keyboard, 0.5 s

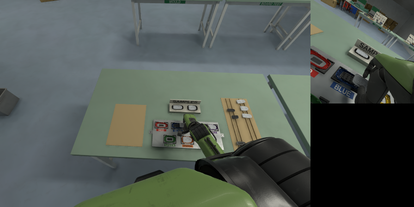R 172 748 324, -6 100 5, 6 -5 100, 13, tips 17 28 106, 17 67 107, 7 44 67, -10 41 60. Base. Camera 775, 0 84 54, 100 0 0

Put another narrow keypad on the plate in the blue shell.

> a31 f6 w7 k2 j1 x4
